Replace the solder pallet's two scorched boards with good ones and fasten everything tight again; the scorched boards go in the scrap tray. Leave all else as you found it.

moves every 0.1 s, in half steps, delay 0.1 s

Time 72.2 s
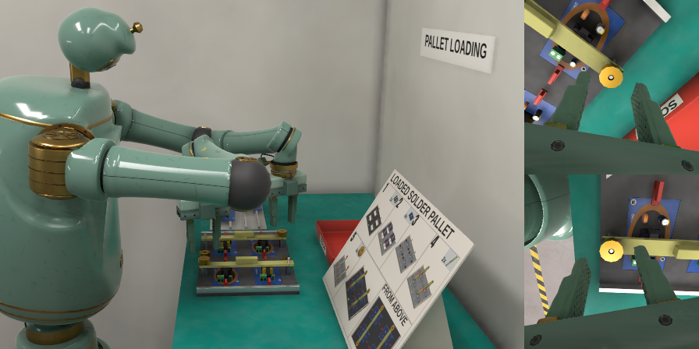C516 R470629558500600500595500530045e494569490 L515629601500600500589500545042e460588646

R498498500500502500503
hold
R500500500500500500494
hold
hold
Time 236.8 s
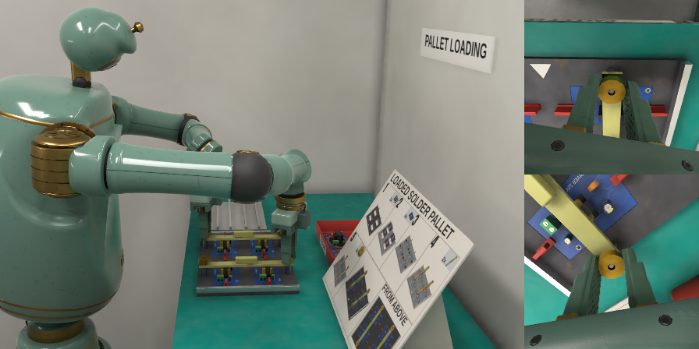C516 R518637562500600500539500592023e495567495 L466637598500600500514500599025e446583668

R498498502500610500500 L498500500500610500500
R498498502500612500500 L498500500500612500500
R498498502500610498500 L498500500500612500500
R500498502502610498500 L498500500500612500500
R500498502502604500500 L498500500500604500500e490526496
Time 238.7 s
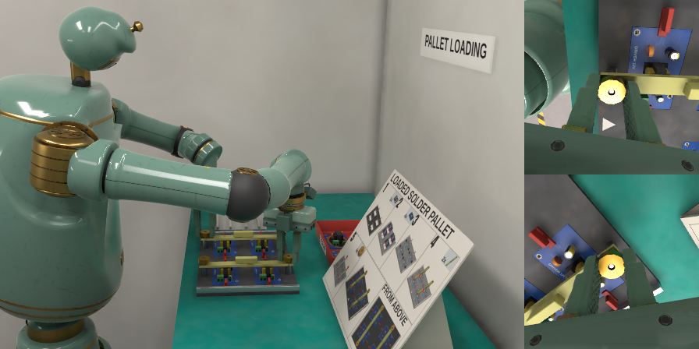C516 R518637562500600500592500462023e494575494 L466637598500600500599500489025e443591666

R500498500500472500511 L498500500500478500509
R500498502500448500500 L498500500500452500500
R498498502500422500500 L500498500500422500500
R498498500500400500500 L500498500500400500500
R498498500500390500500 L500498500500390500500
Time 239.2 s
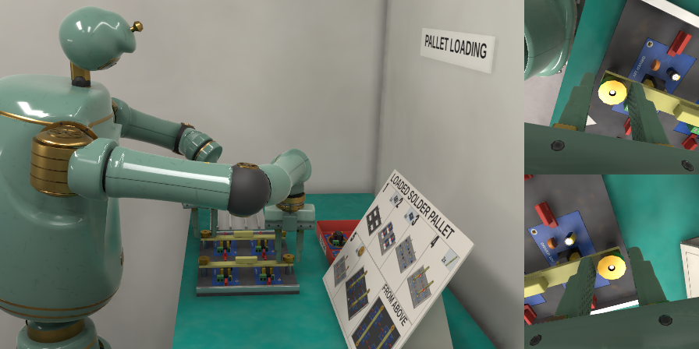C516 R518637562500600500600500507034e494573495 L466637598500600500595500533034e444589667

R500498500500390500500 L500498500500390500500
R500500498500390500500 L500498500500390500500e504484504
R500500498500388500500 L500498500500388500500
R498498500500388500500 L498498500500388500500
R498498500500390500500 L498498500500390500500
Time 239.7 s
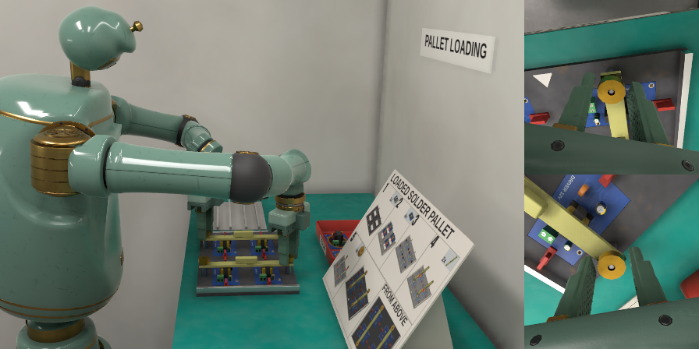C516 R518637562500600500553500585034e495567495 L466637598500600500529500596034e446584668

R498500500500390500500 L498500500500390500500
R500498500500390500500 L500500500500388500500
R500498500500388500500 L500498500500388500500
R500498498500388500500 L500498500500388500500e506486500
R498498500500390500500 L498498498500390500500
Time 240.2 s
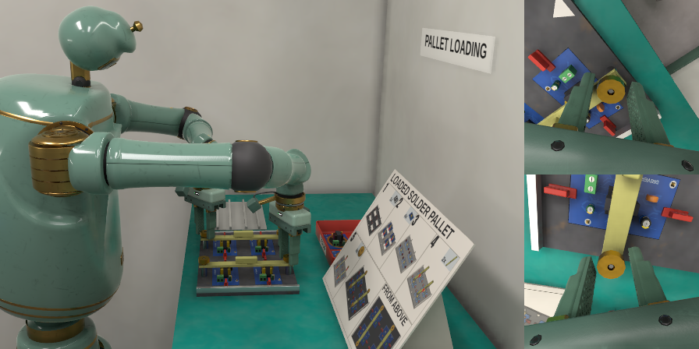C516 R518637562500600500444500583034e495562496 L466637598500600500424500565034e447578668

R498500500500390500500 L498500498500390502500
R500498500500388500500 L500498500500388502500
R498498500500388500500 L500498500500388500500
R500498500500390500500 L498498500500390500500
R500500500498388500500 L498498498500390500500
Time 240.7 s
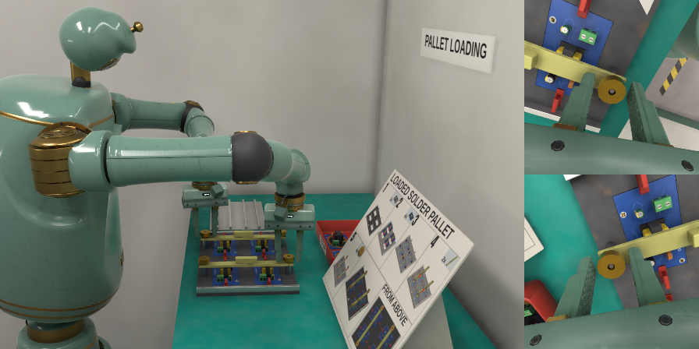C516 R518637562500600500400500493034e495559497 L466637598500600500405500468034e449573668

R500500498498388500500 L500500498500390502500e504490498
R498498498500390500500 L500500500500388502500
R498498500500390502500 L498498500500388500500
R498498500500388502500 L498498500500388500500
R500498500500390500500 L498500500500390500500
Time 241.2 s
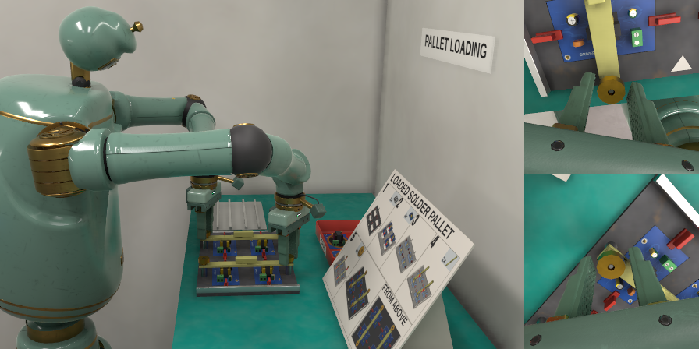C516 R518637562500600500447500415034e495556498 L466637598500600500471500404034e450569668

R500500500500398500500 L500498500500398500500
R498500500500434500500 L500498500500436500500
R498498500500476500500 L498500500500478500500
hold
hold
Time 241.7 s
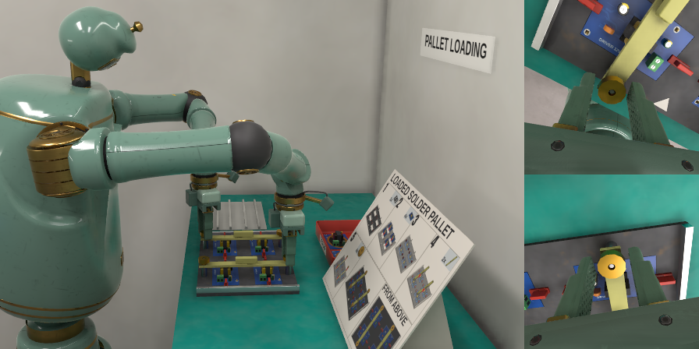C516 R518637562500600500515500401034e494555499 L466637598500600500540500408034e451566667

R500498500500524500466 L500498500500524500466
R500498500500550500500 L500498500500550500500
R498500500500576500500 L500498500500576500500e494518504
R498500500500594500500 L500498500500596500500
R498500500500604500500 L500498500500606500500
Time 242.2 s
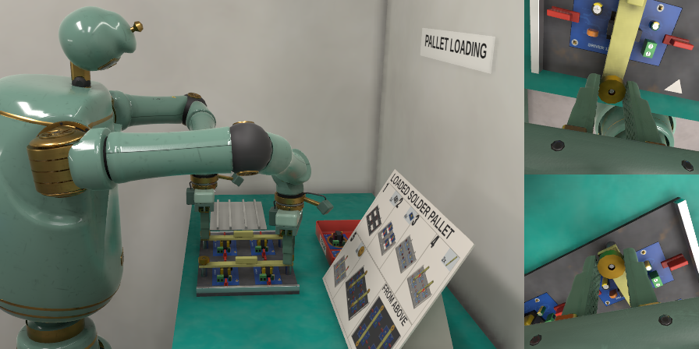C516 R518637562500600500482500402025e494555499 L466637598500600500507500400024e450568668

R498500500500606500500 L500498500500608500500
R498500500500606500500 L500498500500608500500
R498500500500606500500 L500498500498608500500
R498500500500606500500 L500498500498608500500
R498500500500608500500 L500498500500608498500
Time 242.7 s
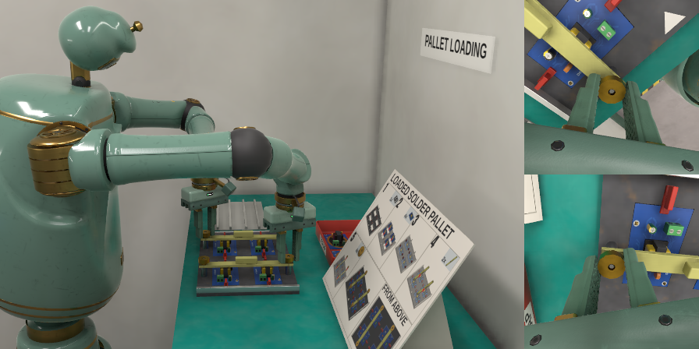C516 R518637562500600500404500470025e495557498 L466637598500600500414500449024e449572668

R498500500500608500500 L500498500500608498500
R498500500500606500500 L498500500500608500500e494522502
R498500500500606500500 L498500500500610500500
R498500500500606500500 L498500500500608500500
R498500500500606498500e500520494 L498500500498608500500
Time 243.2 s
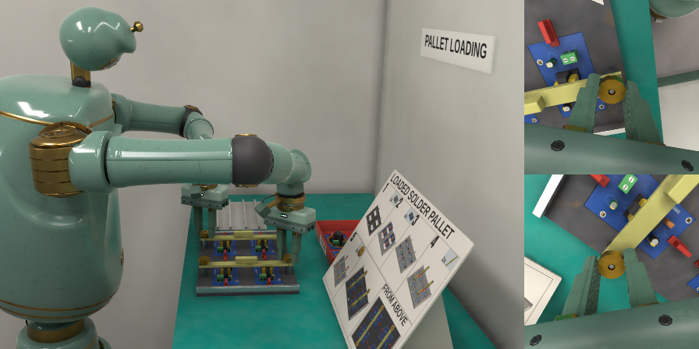C516 R518637562500600500424500565025e495560497 L466637598500600500412500547024e448577668

R500500500500606498500 L498500500498608500500
R498500500500606500500 L498500500500608498500
R498498500500606500500 L498500500500608498500
R498498500500606500500 L498500500500608500500e492522498
R498498500500600500500 L498500500500602500500
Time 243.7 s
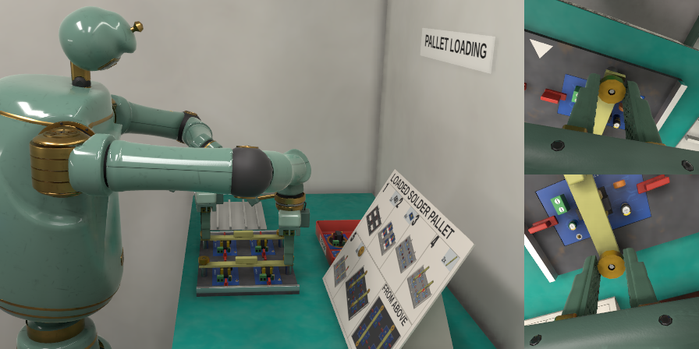C516 R518637562500600500513500599025e495565495 L466637598500600500494500600024e447581668

R500498500500578500500 L498500500500578500500
R500498500500552500500 L498500500500550500500
R500498500500536500500 L498500500500534500500
R500498500500534500500 L498500500500532500500
R498498500500534500500 L498500500500534500500
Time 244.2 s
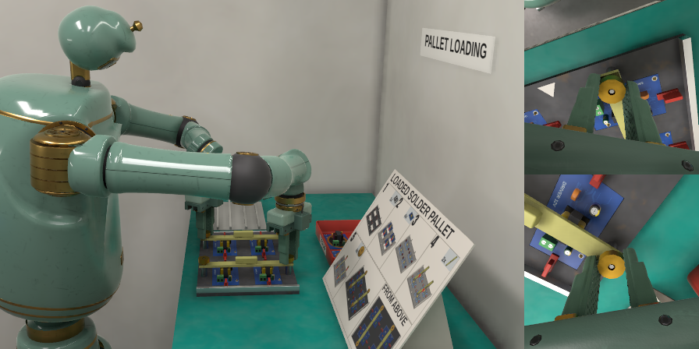C516 R518637562500600500563500578025e494567495 L466637598500600500546500589024e445584667

R498498500500534500500 L498500500500532500500
R500498500500534500500 L498500502500532500500
R500498500500534500500 L498500502500534500500
R500498500500534500500 L498500500500532500500
R500498500500534500500 L500500500500532500500
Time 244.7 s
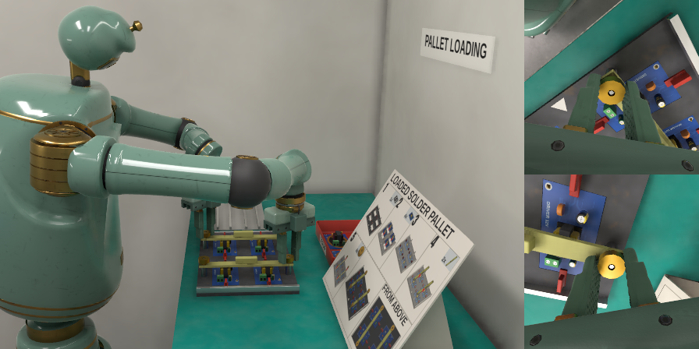C516 R518637562500600500586500551025e494569495 L466637598500600500574500568023e445586667

R500498500500534500500 L500500500500532500500
R500498500500536500500 L500500500500532500500
R500498502500536498500 L500500500500534500500e496514498
R500498502500534498500 L500500500500532500500
R500498500500526500500 L500500500500524500500
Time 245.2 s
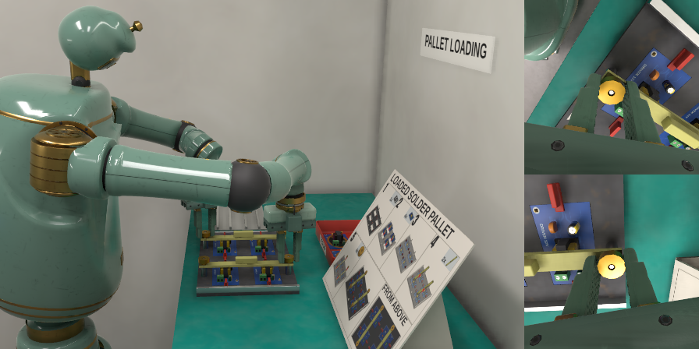C516 R518637562500600500598500521025e494571495 L466637598500600500591500542023e444588667

R500498500502518500500 L498500500500516500500
R500500500500494500500 L500500500500496500500
L500500500500490500500
hold
hold
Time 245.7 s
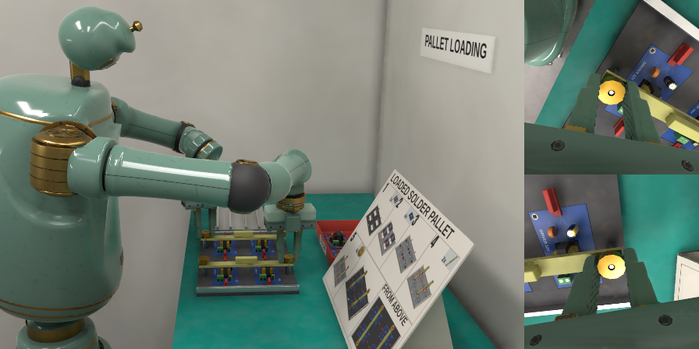C516 R518637562500600500599500516025e494571495 L466637598500600500592500538023e444588667

hold
L500500500500512500500
L500500500500528500500
L500500500500534500500
L498500500500534500500
L498500500500526500500
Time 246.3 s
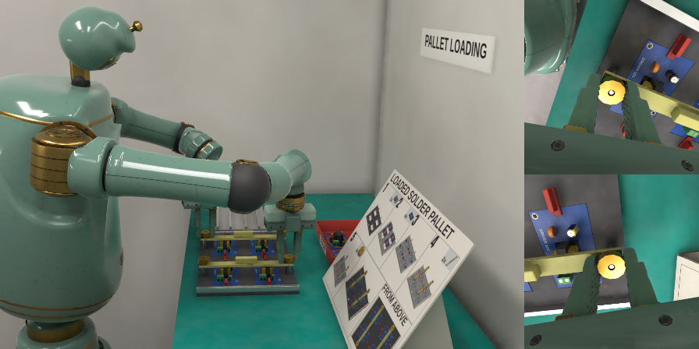C516 R518637562500600499599500517025e494571495 L466637598500600500596500527023e444589667

L498500500500518500500
R500500500500500500500 L500500500500498500500
hold
hold
hold
